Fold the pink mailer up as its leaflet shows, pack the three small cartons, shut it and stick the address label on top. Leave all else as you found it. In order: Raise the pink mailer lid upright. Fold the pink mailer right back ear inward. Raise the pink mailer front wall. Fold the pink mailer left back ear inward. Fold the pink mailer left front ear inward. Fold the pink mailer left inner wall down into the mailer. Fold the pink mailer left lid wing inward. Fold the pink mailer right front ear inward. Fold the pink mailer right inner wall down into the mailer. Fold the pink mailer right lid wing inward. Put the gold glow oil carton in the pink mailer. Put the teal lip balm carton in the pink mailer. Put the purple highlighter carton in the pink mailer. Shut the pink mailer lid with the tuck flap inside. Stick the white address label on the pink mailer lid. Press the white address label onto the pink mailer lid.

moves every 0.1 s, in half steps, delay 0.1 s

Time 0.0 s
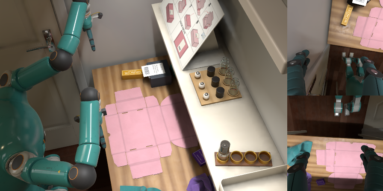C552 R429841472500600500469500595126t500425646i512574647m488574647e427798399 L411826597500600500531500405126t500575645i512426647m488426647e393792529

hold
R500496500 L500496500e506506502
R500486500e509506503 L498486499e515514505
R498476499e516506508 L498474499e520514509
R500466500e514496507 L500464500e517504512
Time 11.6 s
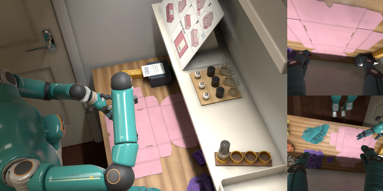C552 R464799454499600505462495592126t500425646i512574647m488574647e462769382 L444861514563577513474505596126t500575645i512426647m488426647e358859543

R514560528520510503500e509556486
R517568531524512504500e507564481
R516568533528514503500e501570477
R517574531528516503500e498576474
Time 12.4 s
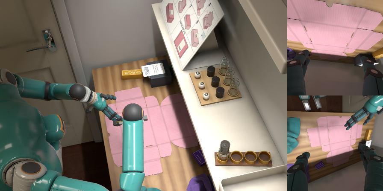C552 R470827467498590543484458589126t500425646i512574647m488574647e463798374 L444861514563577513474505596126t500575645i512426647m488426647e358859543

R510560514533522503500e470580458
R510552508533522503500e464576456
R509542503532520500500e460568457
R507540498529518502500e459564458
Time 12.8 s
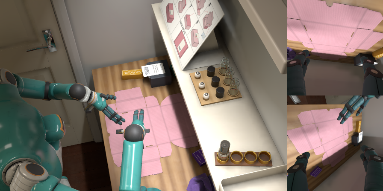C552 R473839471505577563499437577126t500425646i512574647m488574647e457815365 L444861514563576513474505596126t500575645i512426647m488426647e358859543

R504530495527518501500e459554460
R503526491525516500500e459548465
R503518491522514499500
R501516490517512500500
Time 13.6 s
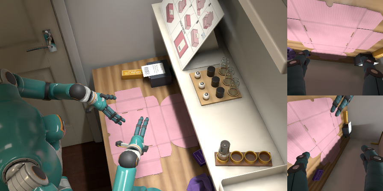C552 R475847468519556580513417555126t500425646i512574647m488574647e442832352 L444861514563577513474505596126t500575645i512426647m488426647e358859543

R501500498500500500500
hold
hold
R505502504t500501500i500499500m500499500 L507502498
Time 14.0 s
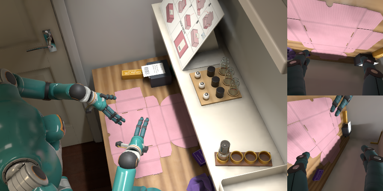C552 R475847467519556581513417555126t500425646i512574647m488574647e441833351 L444861514563577513474505596126t500575645i512426647m488426647e358859543

R531504513t500503501i500498501m500498501 L546516501
R558506522t500508503i500494502m500494502 L589532505
R571508527t500504500i500498500m500498500 L605540509
R571510527t500507502i500494502m500494502 L601544507
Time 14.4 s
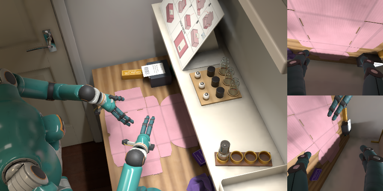C552 R483848471519556581513417555123t500430647i512570648m488570648e444833355 L456866514563577513474505596126t500575645i512426647m488426647e363858542

R567510525t500498498i500500499m500500499 L593546507
R564512522t500501499i500498499m500498499 L585548504
R563516520t500500498 L576552505
R562516517t500503499i500495499m500495499 L570554505
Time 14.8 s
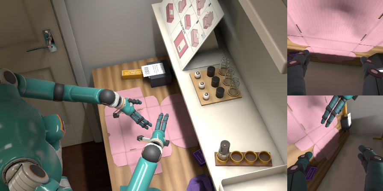C552 R497850476518556581513417555118t500432646i512567648m488567648e449832364 L476876515563577513474505596126t500575645i512426647m488426647e373855538

R562518515t500503499i500497499m500497499 L562558504
R561524513t500504500i500497500m500497500 L554560504
R561536513t500503500i500496500m500496500 L531558502
R564546511t500507500i500495500m500495500 L511548499
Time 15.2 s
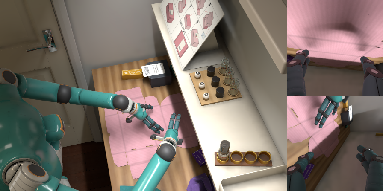C552 R510855479518556581513417555110t500436646i512563647m488563647e452832374 L488889516563577513473505596126t500575645i512426647m488426647e380853533

R560556510t500503500 L500530500
R554560510t500506500i500496500m500496500
R540558505t500502500i500496500m500496500 L497508501
R528552503t500505500i500495500m500495500
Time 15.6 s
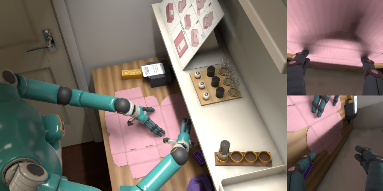C552 R522867482518556581513417555098t500442646i512558647m488558647e454833386 L489893516563576513474505596126t500576645i512426647m488426647e380853531

R517548500t500507500i500495500m500495500
R509544499t500506500i500495500m500495500 L499508502501500503500
R507538498t500506500i500495500m500495500
R504532499t500500499i500495500m500495500 L498508499t500499500
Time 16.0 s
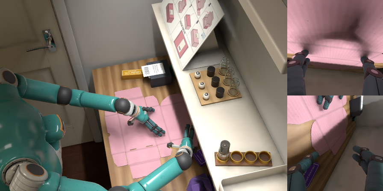C552 R525877482518556581513417555086t500449646i512552647m488552647e453835393 L489893516563576513473505596126t500575645i512425646m488426647e380853531

R503520499t500500499i500496500m500496500
Rt500501500
Rt500501501i500498500m500498500 Lt500499501i500502501
Rt500507501i500494500m500494500
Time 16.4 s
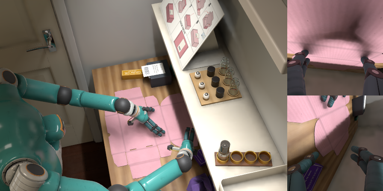C552 R525881482519556581513417555081t500450645i512548647m488548647e452836395 L489893516563576513474505596126t500576645i512425646m488426647e381853531

Rt500502500i500499500m500499500
R502504501t500504500i500497500m500497500
R502510501t500498500i500502500m500502500 Lt500498501
R502512501 Li500502501
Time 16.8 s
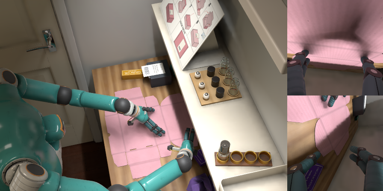C552 R526882482519556581513417555074t500454646i512545647m488545647e452836395 L489893516563576513474505596126t500576646i512426646m488426647e380853531

R500510500
R499510502 Lt500498500
R499512502
R502512501
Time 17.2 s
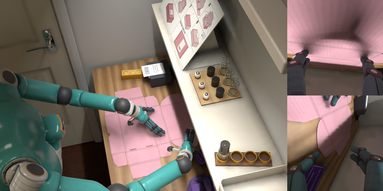C552 R525884482519556581513417555077t500452646i512546647m488546647e452837397 L489893516563576513474505596126t500575645i512425646m488426647e380854531

R502510501 Li500503501
R502512501
R500500500 L500500500500500500500t500498501
hold
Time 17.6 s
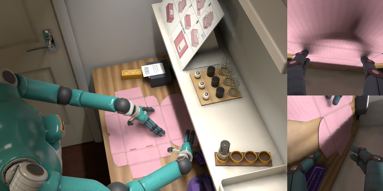C552 R526886482519556581513417555075t500454646i512546647m488546647e452837398 L489893516563576513474505596126t500575645i512426646m488426647e380853531

Li500503501
Lt500498501
hold
Lt500499501
L500504500
R501502503 L500520500i500501500
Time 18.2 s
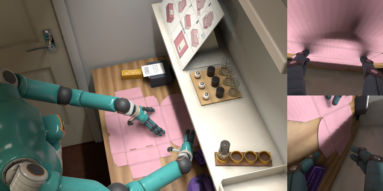C552 R526885482519556581513417555077t500452646i512546647m488546647e452837397 L489893516563576513474505596126t500574646i512427647m488426647e380854531

R502504507 L500538500
R500504519 L499542502501498504500t500499500
R499506527 L497542501500498506500
R500506532 Li500501501
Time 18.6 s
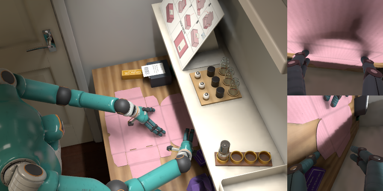C552 R525885484519556581513417555077t500452646i512546647m488546647e451836400 L489893516565575513474506596126t500576645i512426646m488426647e380853530

R500502530 L497542503
R498496531
R497488527t500502500 Lt500496502i500500501
R497482527
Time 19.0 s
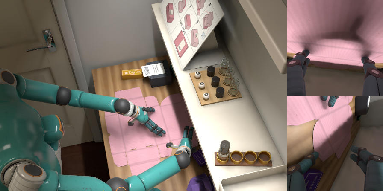C552 R525885486520558579513419557081t500448645i512546647m488546647e452835402 L489893516565575513474506596126t500577644i512428647m488426647e380853530

R497476527t500506501 Lt500495502i500499500
R495472528t500510501 Lt500495502i500499500
R499468527508500501500t500514501 Lt500494502
R500472530t500516501
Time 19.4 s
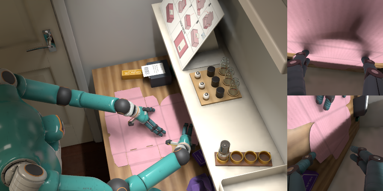C552 R524881489519558579513419557083t500446645i512546647m488546647e452835401 L490893516565575513473506596126t500577645i512426647m488426647e381854530

R501482522t500504500
R500484517t500498500 Lt500494502
R500484517t500498500i500498500m500498500
R503482503499500496500t500501500i500497500m500497500 Lt500494503
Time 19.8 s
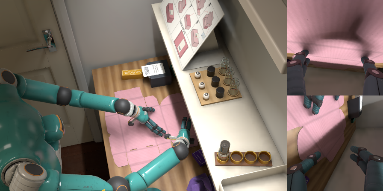C552 R523877494519556581513417554075t500454645i512546647m488546647e453834403 L490893516564575514473506596126t500576645i512425646m488426647e381854530

R506480487496500492500t500502500i500498500m500498500 Lt500493503
R508484475495500490500t500504500i500497500m500497500
R507490475495498490500t500511499i500492499m500492499 L496538501i500502501
R507498475495498490500t500504500i500495500m500495500 L496510501
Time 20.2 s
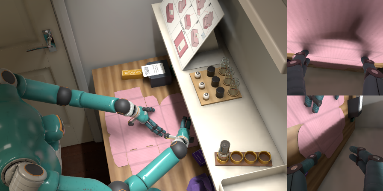C552 R523873491522557579508418556069t500457645i512543647m488543647e453834398 L490893516564575514473505596126t500576645i512425646m488426647e381854530

R507504475495500490500t500508500i500494500m500494500 L496480501t500493502i500504501m500503500
R503512473496500488500t500500501i500498500m500498500 L491466497t500493503i500506502m500505502
R500516468496498488500t500505500i500496500m500496500 L485464495t500489503i500511503m500510503
R498534470495498490500t500501500i500498500m500498500 L472486495t500481504i500517504m500516504
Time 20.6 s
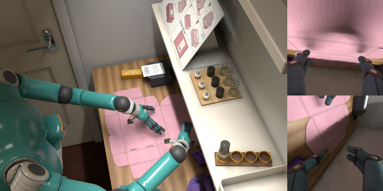C552 R524874485527557578500419559056t500464646i512537646m488537646e453836391 L488888516563577514473505596122t500569648i512429648m488429648e381853532

R500544475497500490500t500505499i500497500m500497500 L467498493t500502497i500501498m500501498
R499546485496500492500t500512498i500491499m500491499 L453502490t500507496i500497497m500497497
R498540493495500490500t500504500i500495500m500495500 L433506485t500508497i500494498m500495498
R494536498495498490500i500496501m500496501 L417506482t500491501i500507501m500507501
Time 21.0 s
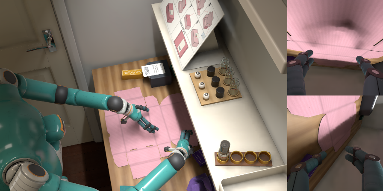C552 R525881481530557576494421561042t500472644i512531646m488531646e450839388 L479886514563577514473505596114t500566647i512435648m488435647e376855534

R493536502495498490500t500501500i500498500m500498500 L410506479t500496499i500503499m500503499
R494536506495500490500t500502500i500498500m500498500e494508504 L412504480i500501499m500502499
R495534509494500492500t500504499i500497499m500497499 L417504482t500500498i500500498m500501498
R496524505496500494500t500510497i500491498m500491498 L429506484i500503499m500502499
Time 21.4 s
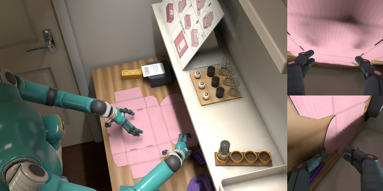C552 R524888481534557574487424564039t500473645i512529646m488529646e448841389 L461886510563576514473505596106t500562646i512438647m488439647e362862536

Rt500501500i500499500m500499500 L445506487t500498501i500503501m500503501
Rt500505500i500496500m500496500 L468516493t500489501i500509501m500510501
Rt500495502i500502501m500502501 L488528498t500499500i500502500m500502500
L498544499t500495500i500505500m500505500
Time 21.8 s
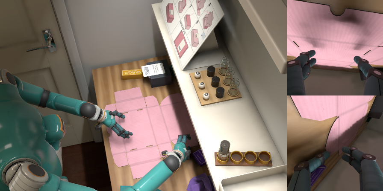C552 R523889482536558574486425565029t500478644i512524646m488524646e448842389 L451888508563577514473505596093t500555647i512444647m488445647e353864537

Rt500495501 L498554499t500505499i500497499m500496499
L498540499
hold
Li500495500
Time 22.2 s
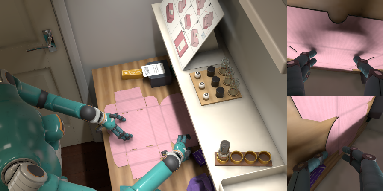C552 R523889482536558574486425565035t500473645i512526646m488526646e448842389 L451892508565575513473507596095t500556646i512445646m488443646e350865536

Lt500504499
Li500493501
Lt500505499
R506498502 Lt500505500i500492501
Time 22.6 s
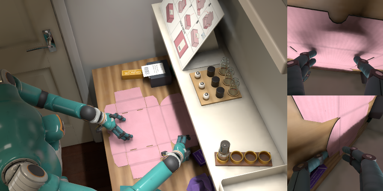C552 R523890482535558574486425565035t500473645i512526646m488526646e448842389 L452892508565575512474507596095t500557645i512446646m488442646e350865536

R508496503 Li500491501
Lt500506500i500490501
Li500489500
Lt500506499i500488499
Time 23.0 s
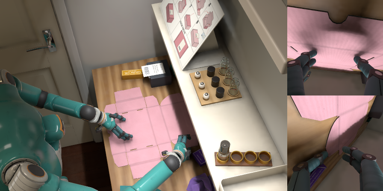C552 R523890482535558574486425565035t500473645i512526646m488526646e448842390 L451892508565575512474508596096t500558646i512446647m488442646e350865537

Lt500506499
R504498499501500503500t500497500i500503500m500503500 L497522501t500507499i500487499
R503490497502500505500 L497496501i500486498
R504484493504500508500t500495500i500505500m500505500 L503476499t500507499i500484498m500497500
R503482492505500510500 L515466501t500504499i500492498
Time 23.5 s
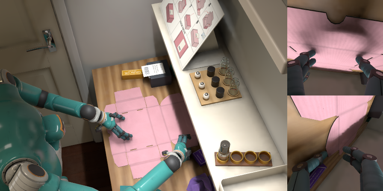C552 R524889482534558574488425565039t500471645i512528646m488528646e449842389 L451892508563577512473507596105t500563645i512438647m488442646e350865537

R501486496504500512500t500495500i500505500m500505500 L520476503t500501500i500501500m500495500
R501494498504500512500 L528490505t500499501i500506501
R502496501505500510500t500495500i500505500m500505500 L541496510t500501501i500503501m500495500
R502498501505500510500 L559500514t500501501
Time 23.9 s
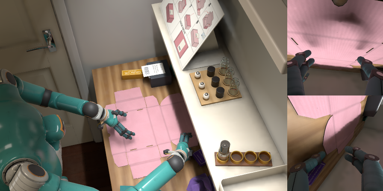C552 R524885481530558576494422562049t500466645i512532646m488532646e450840389 L455887509563577514473505596113t500566645i512433646m488438646e356863537

R504498501504500512500t500495500i500506500m500506500 L573502517t500503500i500497500m500495500
R504500501504500512500 L584502520e560480485
R503500503504500512500t500495500i500506500m500506500 L588504522t500504500i500496500m500496500
R503500503504502512500 L586504521500498500500
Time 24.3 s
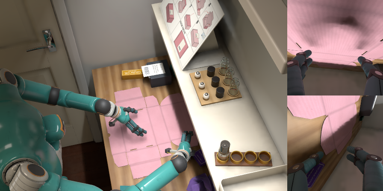C552 R525884481525557578500419559059t500461645i512538646m488538646e451839392 L470887512563577514473505596119t500568645i512432646m488432646e367859536

R505500504505502510500t500494500i500505500m500505500 L578502519t500505500i500496500m500496500
R505504504505500510500t500496500 L561502515
R505502504505500510500t500495500i500505500m500505500 L541508510t500503500i500497500m500497500
R507502504504500512500 L520520505
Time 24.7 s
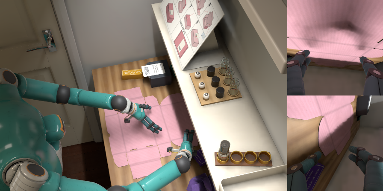C552 R526884482521556580507417556070t500456645i512543646m488543646e452837395 L486887516562577514472505596126t500574645i512427646m488427646e380853533

R503506503503500510500t500497500 L504534501
L499544502
L498540499
L498522499
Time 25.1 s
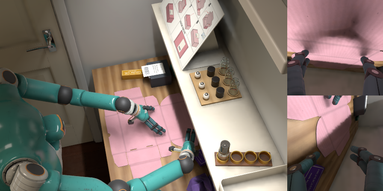C552 R527884483518555581512417554077t500452645i512546646m488546646e453835400 L489893517562577514472505596126t500575645i512426646m488426646e381853531

Li500501501
Li500501501
R504502501 Lt500498501
Li500501501
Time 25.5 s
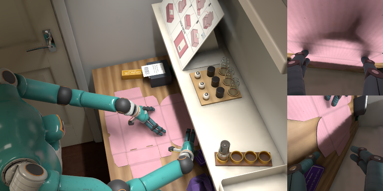C552 R526884482518555581512417554077t500452645i512547646m488547646e452835400 L490893517564576514472506596126t500576645i512425646m488426646e381853531

hold
R501500503 L496526499
R502504507 L497534497i500502501
R500508513 L498540495t500497502
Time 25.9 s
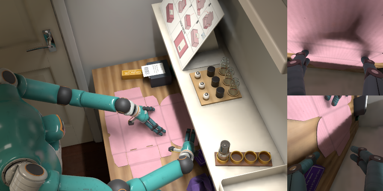C552 R526884483518555581512417554077t500452645i512547646m488547646e452835400 L489893517564576514472506596126t500576645i512425647m488426646e381853531

R499508523 L497542497t500496502
R501504528
R500500532 Lt500494502
R498496529 Lt500493502
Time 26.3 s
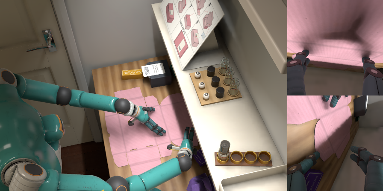C552 R525885486518556581512417554078t500452645i512547646m488547646e452835404 L490893517565575513473506596126t500578645i512426647m488426646e381853530

R499490527t500502501 Lt500493503
R498484525t500504501 Lt500492503
R496478524t500506501 Lt500491504
R495474526t500510501 Lt500490504
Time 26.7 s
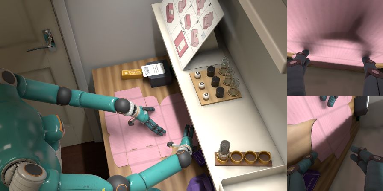C552 R525884488518558580511418556084t500445645i512547646m488547646e453834404 L490893517565575513473506596126t500578644i512427647m488426646e381854531

R494474530t500513501 Li500501500
R493474533t500515501 Lt500489504i500501500
R493476538t500517501 Li500501500
R492478542t500519501 Lt500488504
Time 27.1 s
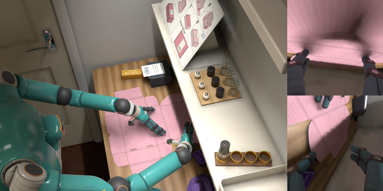C552 R525880489519558579511419557087t500443645i512547646m488547646e453833402 L490893517565575514473506596126t500578644i512426646m488426646e381854531

R489484543t500520501 Lt500487505i500501501
R490488535508500503500t500510501i500498500m500498500 L495540496
R497490514505500498500t500505500i500493500m500493500 Lt500486505
R503488491503500492500i500492500m500492500
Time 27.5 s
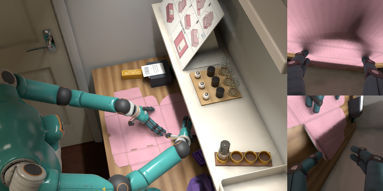C552 R524875494518558580511418557069t500460645i512546646m488546646e454832404 L490893517564575515471506596126t500577645i512425646m488426646e381854530

R506488477499500489500t500498500i500497500m500497500
R507490475498500489500t500501500 L495526496t500486505
R505498474497498490500t500505500i500497500m500497500 L496494494i500503502
R505508472497498490500t500511500i500492500m500492500e498502468 L494472494t500493503i500504502m500503501
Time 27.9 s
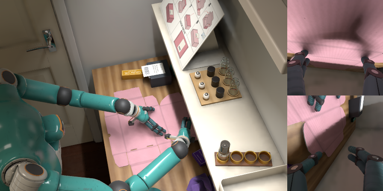C552 R524872490522557579505418557065t500458645i512541646m488541646e454834397 L490893517564575515471505596126t500576645i512424646m488426646e381854530

R504514470498500489500t500502500i500499500m500499500 L489464494t500493502i500508503m500508503
R500526468496500488500t500508499i500493499m500493499 L479474495t500490502i500513503m500514504
R498542474495498490500t500500501i500498500m500498500 L468494493t500505497i500500499m500501500
R498546480494498492500t500506500i500496500m500496500 L458502492t500504496i500499497m500500498
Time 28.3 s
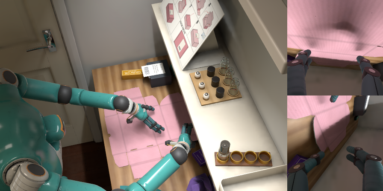C552 R525875484527557578498420560054t500465645i512536646m488536646e453835390 L487887516563577515472505596114t500564649i512433649m488433649e380853532

R497542490494500492500t500501501 L441504486t500505496i500498497
R495538496495500490500t500503500i500496501m500496501 L426506483t500498499i500501499m500501499
R494538500495500490500i500499500m500499500 L414506481i500502500
R495538502495500490500t500509498i500494499m500494499 L410506479t500491502i500507502m500506502
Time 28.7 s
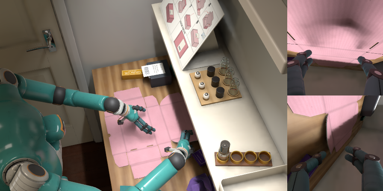C552 R525882481530557576491422562046t500469646i512532646m488532646e451838389 L475886514563576514472505596117t500567646i512433647m488434647e371858535

R496536507495500490500t500503500i500497500m500497500 L412506480t500499500i500502500m500501500
R496530507496500492500i500499500m500499500 L422506481t500498499i500503499m500503499
R497518503t500508498i500494499m500494499 L437504487i500502499
Rt500499500i500498500m500498500 L457510489t500498499i500503499m500503499
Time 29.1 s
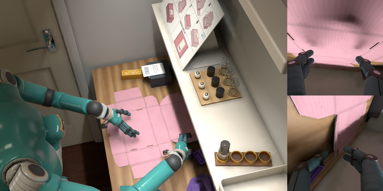C552 R524889482534557574486425565038t500473645i512529646m488529646e449841390 L457886509563576514472505596109t500563646i512437647m488437647e358863536

Rt500503499i500497500m500497500 L479522495t500497500i500504500m500504500
Rt500496501i500500501m500500501 L492538497
L498550499t500490501i500508501m500508501
Rt500497501 L500548500t500501500i500501500m500501500
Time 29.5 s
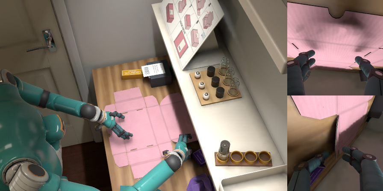C552 R524889482535557574486425565032t500476645i512525646m488525646e449841391 L451890508563577515472505596102t500560646i512441647m488441647e352865536

L497534501t500495501i500506501m500506501
R500508500 Lt500504499i500498500m500498499
hold
Lt500505499i500498501
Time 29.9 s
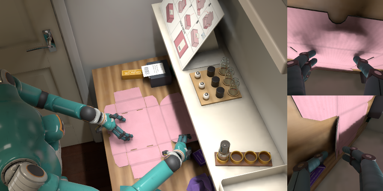C552 R524889482535557574486425565035t500473645i512526647m488526647e448841391 L452892508565575514472506596094t500556646i512444646m488445647e350865536

Lm500498500
Rt500503500i500497500m500497500 Lt500506499i500497501
R503500503t500505500i500495500m500495500
R504502506t500505500i500495500m500495500 Lt500507500
R504504508t500505500i500495500m500495500 Lt500507500i500496502
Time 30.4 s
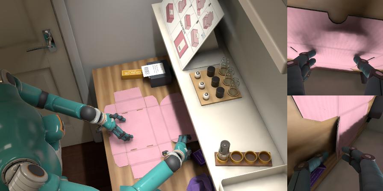C552 R524890482535558574486425565031t500475645i512523647m488523647e449842391 L452893508565575513473507596096t500556645i512444646m488442647e350865536

R503504510500498500500t500505500i500495500m500495500 Lt500508500i500495502
R503504510t500505500i500495500m500495500
R504504508t500505500i500495500m500495500 Li500494501
R504506508t500505500i500495500m500495500 Lt500506499i500494500
